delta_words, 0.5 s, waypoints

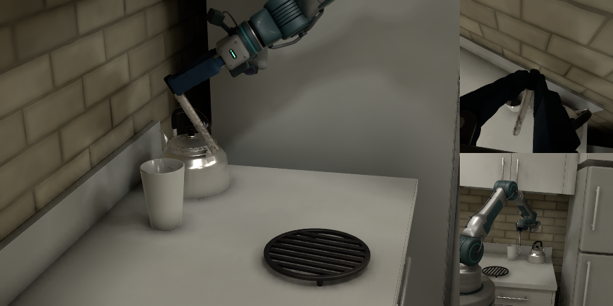R -114 365 1374, -87 50 -6, -3 8 100, 15. Camera 625, -1 34 94, 100 3 0

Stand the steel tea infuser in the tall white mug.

R left 65 up 34 near 43 tipaway 4 cw 4 tipleft 13 close 7
